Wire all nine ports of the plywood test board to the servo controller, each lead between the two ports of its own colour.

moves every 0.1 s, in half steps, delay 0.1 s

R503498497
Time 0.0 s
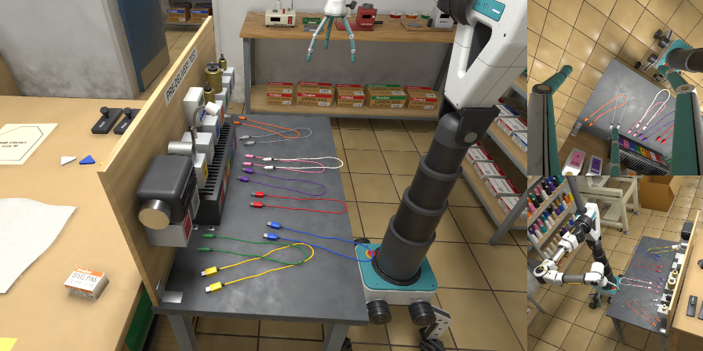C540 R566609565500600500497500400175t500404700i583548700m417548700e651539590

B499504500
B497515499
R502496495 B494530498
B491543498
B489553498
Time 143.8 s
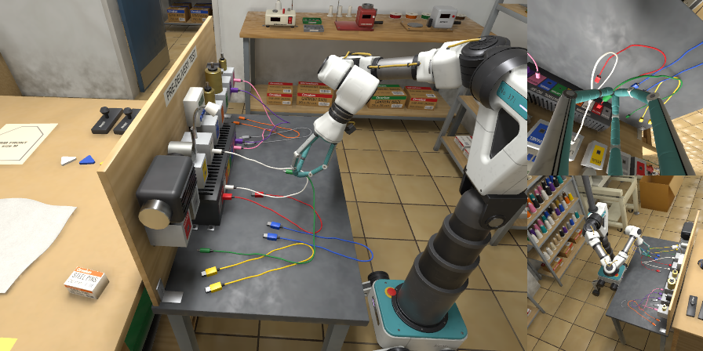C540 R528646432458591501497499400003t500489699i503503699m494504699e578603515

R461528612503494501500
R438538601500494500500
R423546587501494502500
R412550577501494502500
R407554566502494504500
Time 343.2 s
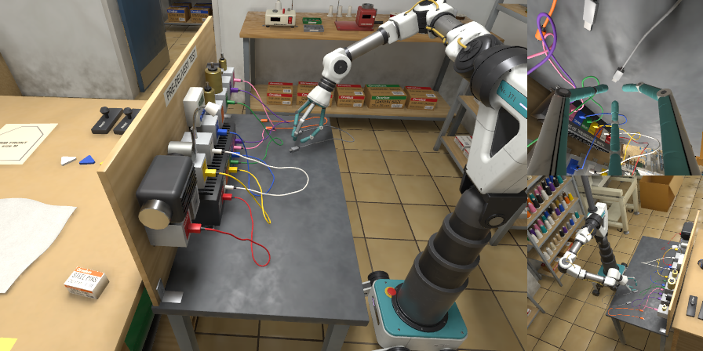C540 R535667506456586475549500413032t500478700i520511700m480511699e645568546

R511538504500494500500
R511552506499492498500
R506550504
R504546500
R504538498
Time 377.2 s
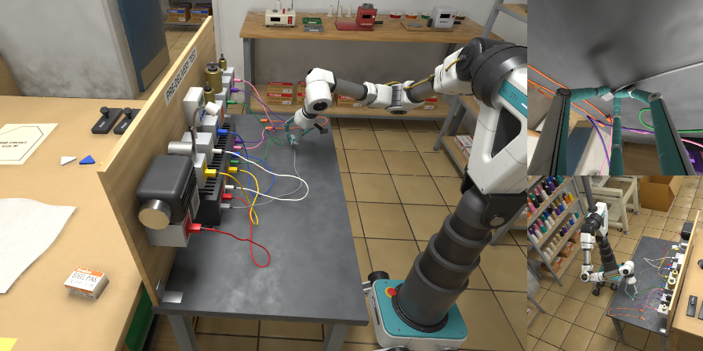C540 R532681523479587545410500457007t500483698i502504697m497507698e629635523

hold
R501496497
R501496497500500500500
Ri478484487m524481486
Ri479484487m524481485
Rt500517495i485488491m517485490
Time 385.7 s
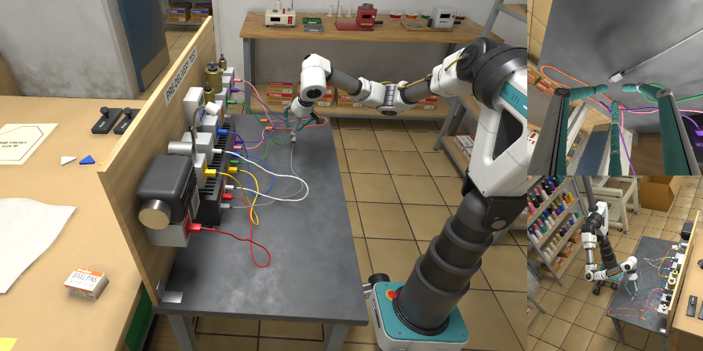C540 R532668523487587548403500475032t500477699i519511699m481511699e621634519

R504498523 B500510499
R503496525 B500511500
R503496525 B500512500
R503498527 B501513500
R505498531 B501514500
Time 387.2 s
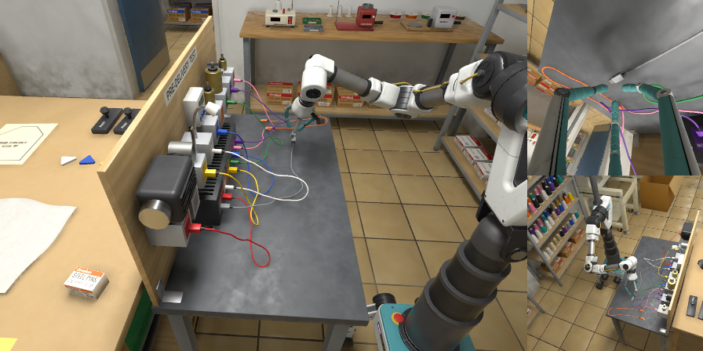C540 R533668523487587548403500475032t500477699i519511699m481511699e628627503

R505496540 B500516500
R504496538 B500516500
R502498539 B500516500
R505498535 B500515499
R506496532 B500514499
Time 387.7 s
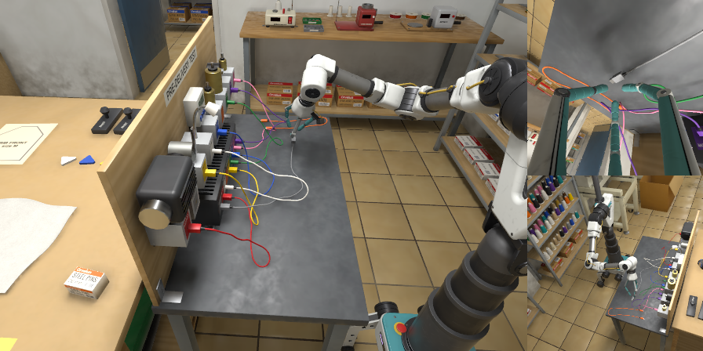C540 R533668523487587548403500475032t500477699i519511699m481511699e629625495

R504496533 B500514500
R504496531 B500514500
R503496530 B501513500
R504496527 B501512500
R503498525 B500511499
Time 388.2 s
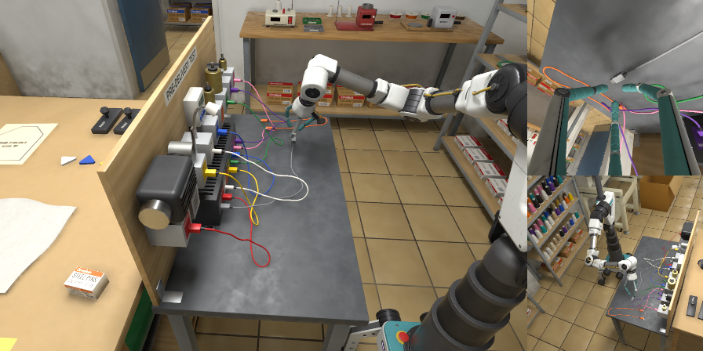C540 R533668523487587548403500475032t500477699i519511699m481511699e631623489

R504498522 B500510499
R505496520 B500509500
R504496518 B500507500
R502498514 B500506500
R503498512 B500506500
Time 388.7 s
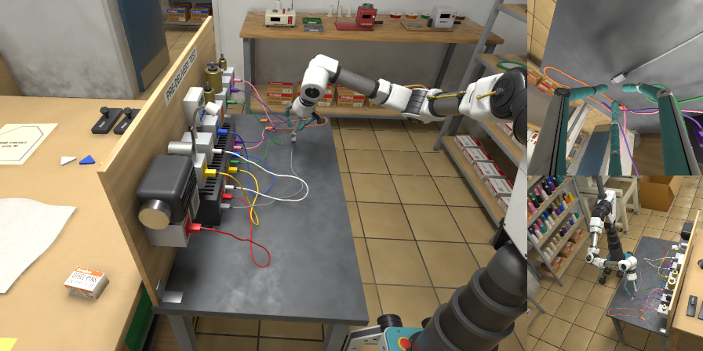C540 R533668524487587548403500475032t500477699i519511699m481511699e631622485

R502498510 B500505500
R503496505 B500503500
R502496504
B500501500
hold
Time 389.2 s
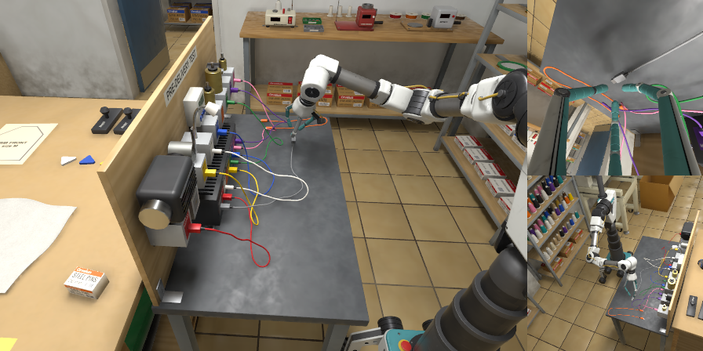C540 R533668524487587548403500475032t500477699i519511699m481511699e631621483

hold
hold
R500504496500514500500t500499500i501501500m499501500
R497512495500530500500
R494516492500540500500t500499500
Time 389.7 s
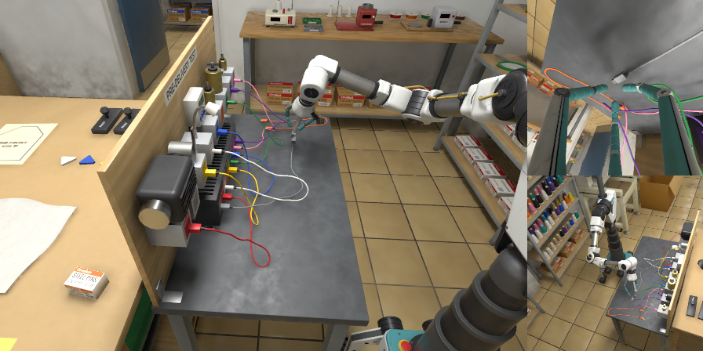C540 R533669524490587548402500480033t500477699i520511700m480512699e630622483

R492516493500542500500e444510484
R494516492500542500500e447498489
R495518494502540499500
R496522495502528499500
R495528494
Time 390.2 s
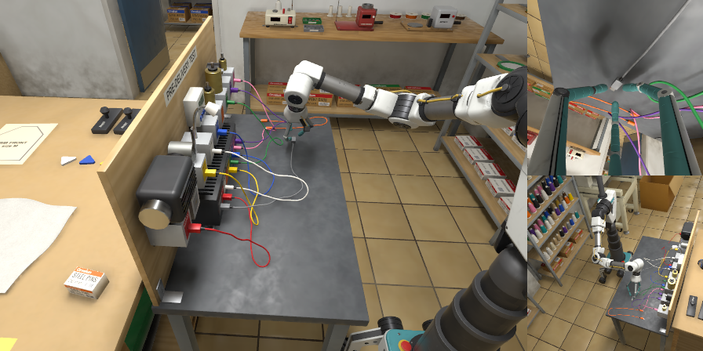C540 R533674523506587549401500511035t500476699i520512700m480512699e619623479

R497530497
R497530497
R499520498
Ri503501501
R503506501i506503502
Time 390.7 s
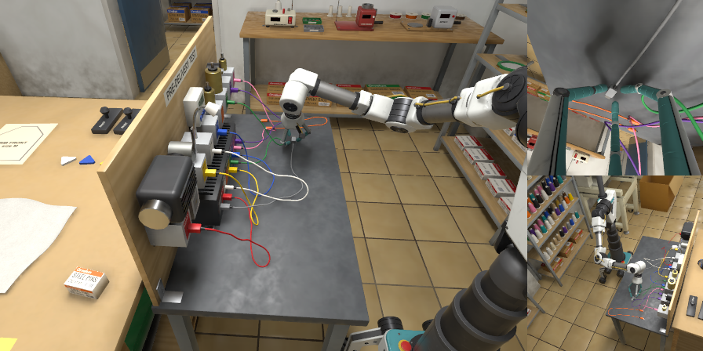C540 R531679522507587549401500515031t500476699i515510697m480512699e616626477

Rt500503500i503500503m502499500
Rt500505500i501499503m504498500
Rt500505500m504498500
Rt500505500i500498502m504498500
Rt500499500i505501502m504497500
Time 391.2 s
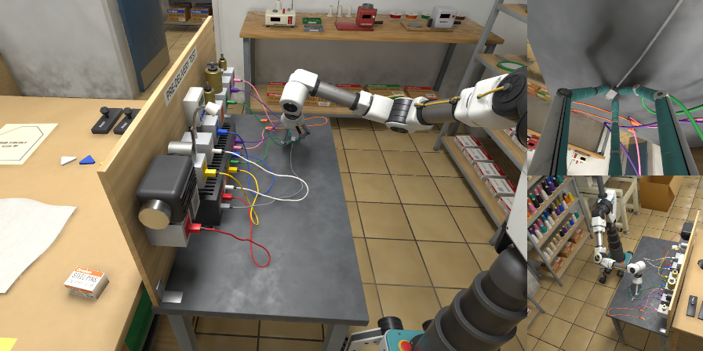C540 R531680522507587549401500515022t500481700i511508698m483510699e616626477

Rt500499500m504497500
Rm504497501
Rm504498500
Rt500502500i504500502m501499500
Rt500511497i492493498m512493495
Rt500520493i481487492m523487489
Rt500525490i474483487m529482485
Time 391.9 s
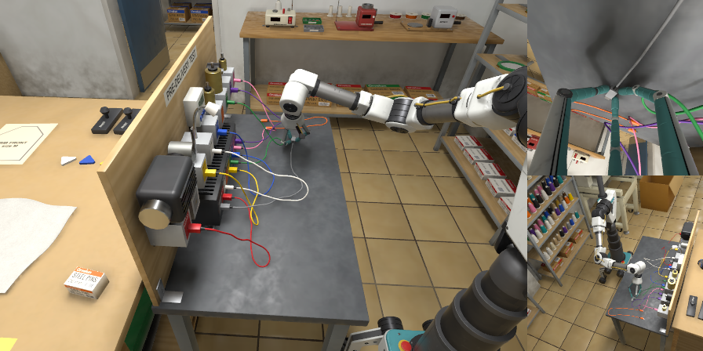C540 R531680523507587549401500515016t500481700i509508698m490507699e616626477

Rt500525490i479483488m520482488
Rm518481489
Rt500523492i481482489m518480489
Rt500520493i484483491m515481491
Rt500523491i481482489m517479489
hold
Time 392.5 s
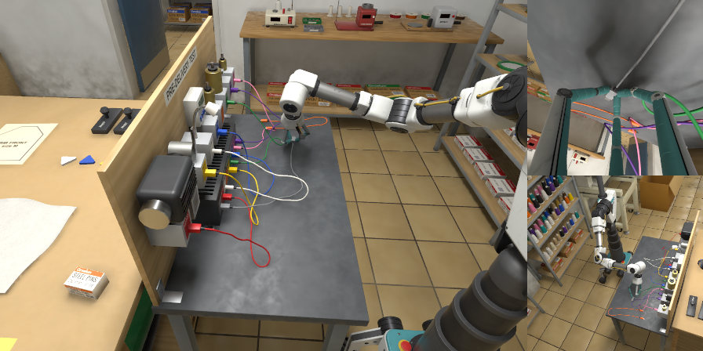C540 R532680523507587549401500515009t500483698i505507697m496507697e616626477

R503494497i482482489m517479489
R510480493t500517495i491486494m508484494
R517460490m507484495
R527448477500492500500t500518494
R535448462497482499500t500520493i492487495m507485495
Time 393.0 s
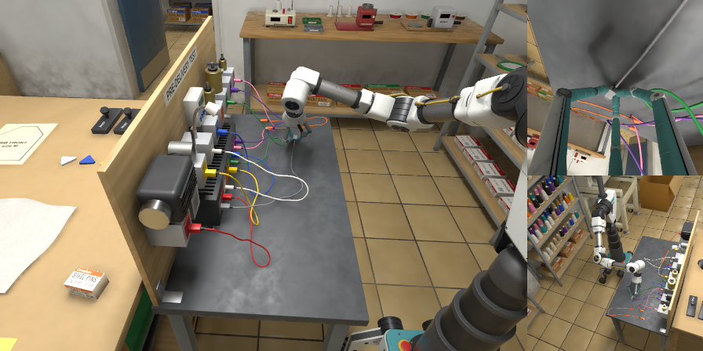C540 R533676522507587549401500514010t500481699i504505696m495505697e617625478

R542454443497470497500
R545458431496462495500
R548462423495458494500t500523492i490485493m509483493
R546464419495456494500t500526490i487483491m512481491
R544468418495456494500t500527489i484482489m515479490
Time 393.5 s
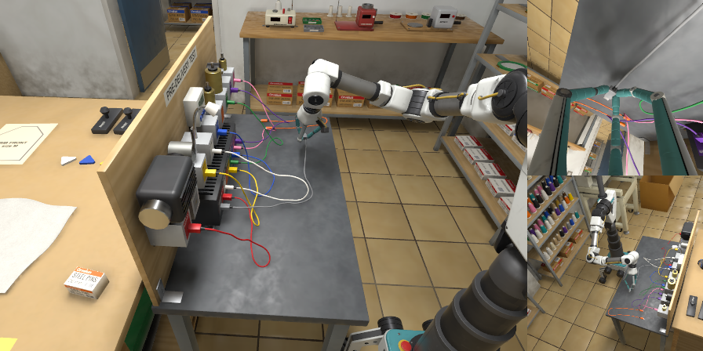C540 R542667508497588548401502488009t500481699i504505696m495505697e630621483

R538470416493454494500t500526490m514479490
R536472415493454494500i485481490
R530472413493454494500t500523492i490484493m509481493
R525474411496456495500t500520494i493486495m506483495
R522476410496456495500t500519494i495486496m504485496
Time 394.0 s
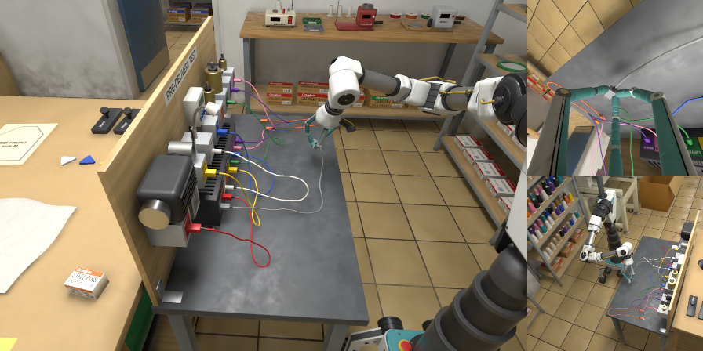C540 R549661489484590541411505454009t500481699i504505696m494504697e643616486

R517480408495456494500
R515482409493454494500t500522493
R511484409493454494500
R510484407494454496500
R507484406496456495500t500521493i496485495m505486496
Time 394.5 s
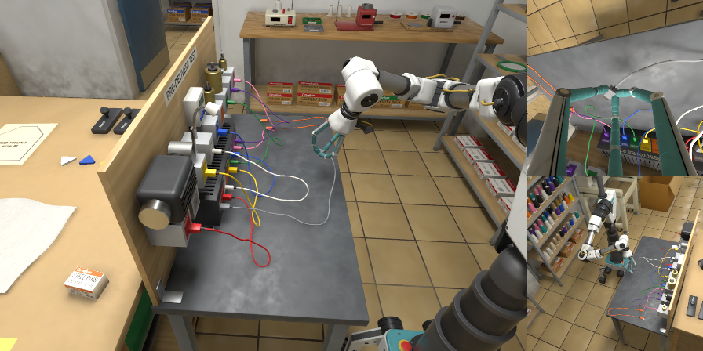C540 R551658468475592530433506426010t500480699i504505696m494504698e646614487

R505484407496456495500
R504484408493454494500
R504486408493454494500e480490505
R503486406494454496500e473468513
R500486405494458496500e463472511
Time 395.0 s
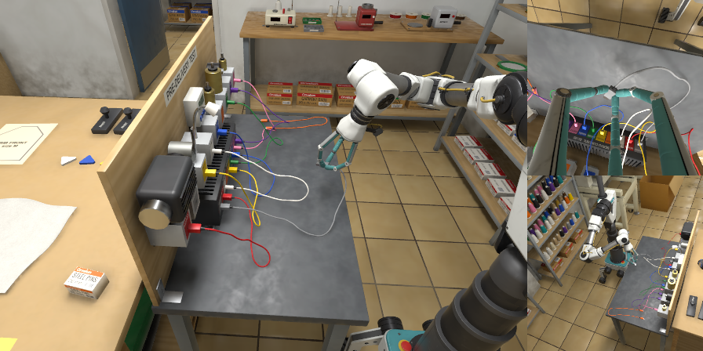C540 R552655447470594517463505407010t500480699i504505696m494504698e641612488

R499488397497468497500t500523492i495484494m506485495e440504495
R495488385495480498500t500521493i496485495m504486496e416526480
R492490374497486499500e391532469
R488490369497490499500e376524461
R487490367498490501500e370518452
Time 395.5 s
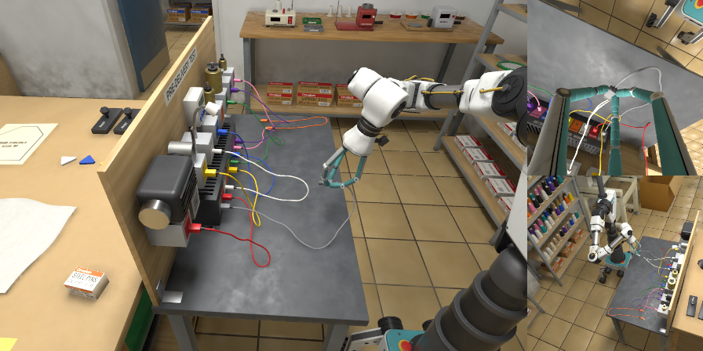C540 R551653422469595508482503402010t500480699i504505696m494504698e624614486

R484490366497490499500e367508447
R479488369497490499500e368494440
R472484372497490499500e369476437
R455474384497492503500e378460437
R438466401498492505500e396464438
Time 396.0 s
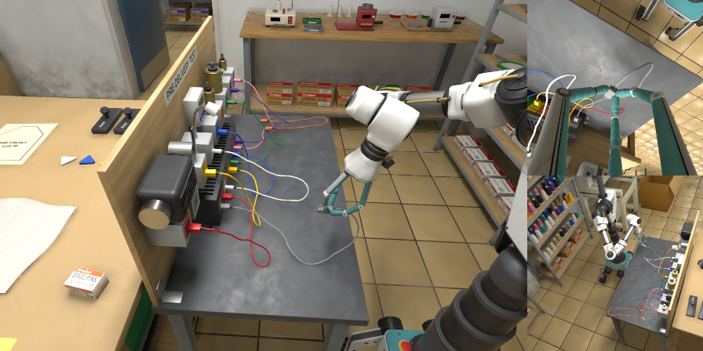C540 R546651393469595504489501401010t500480699i504505696m494504698e591616471

R421458424498496510500e421470444
R410452445500498513500
R403448468499500518500
R399446483500498520500
R396446493500500520500
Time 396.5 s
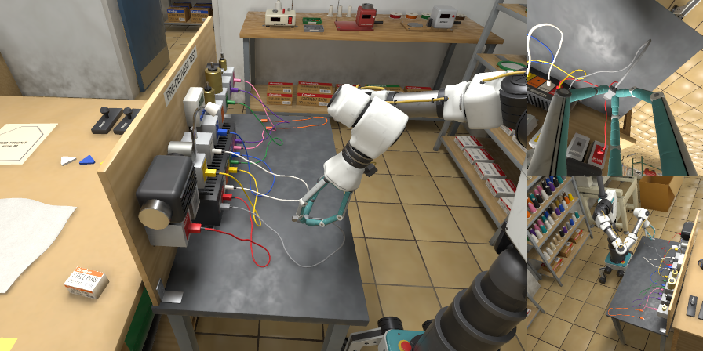C540 R526641379461592504491500400010t500480699i504505696m494504698e572609457

R393448497501500517500
R387456499500500515500
R384466505
R382478511
R385488514500500504500t500524491i494483494m507484494
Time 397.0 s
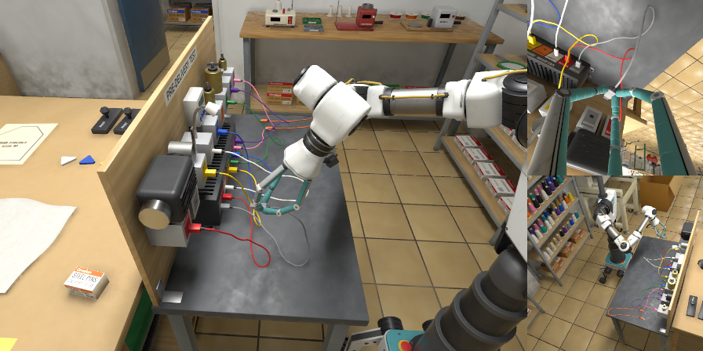C540 R500632380452587504492500400010t500480699i504505696m494504698e566603453

R404498511t500527490i491481493m510482493
R426504508i489480491m513481492
R460502503m512481492
R484500499t500521493i497485496m504486496
Rm503487496
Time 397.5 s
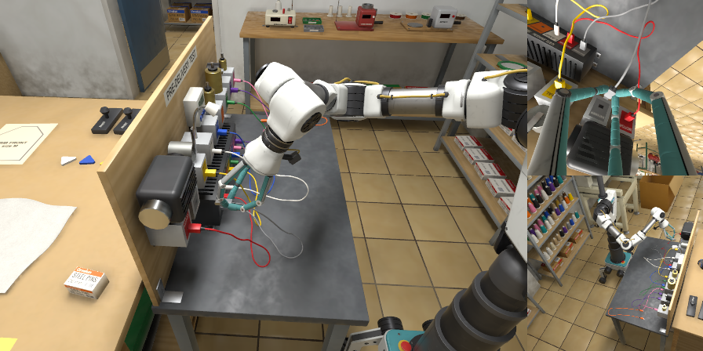C540 R482632382451587504492500400009t500480699i504504696m495504698e562601449

Rt500521493
hold
hold
Rt500522492
hold
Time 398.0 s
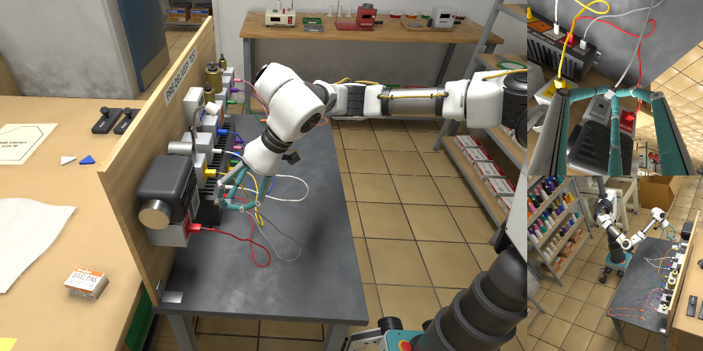C540 R482632382450587504492500400010t500480699i505504696m494504698e562601449

hold
hold
R489496496505498502500
R473496495510498502500
R464498494512498501500
R464500494512498501500
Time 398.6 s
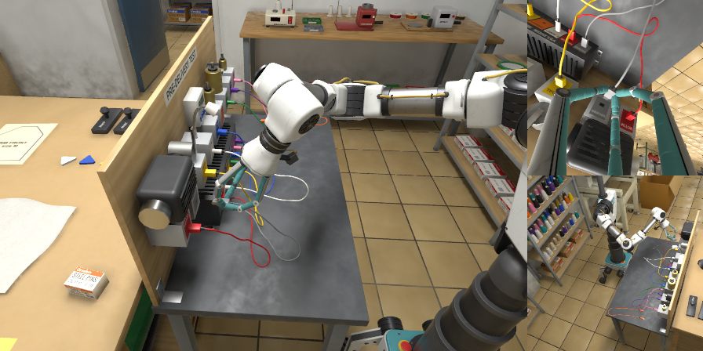C540 R479631382450586506492502400010t500480699i505504696m494504698e561600448

R468498497
R471496498
R475498498
R478498499
R485498500
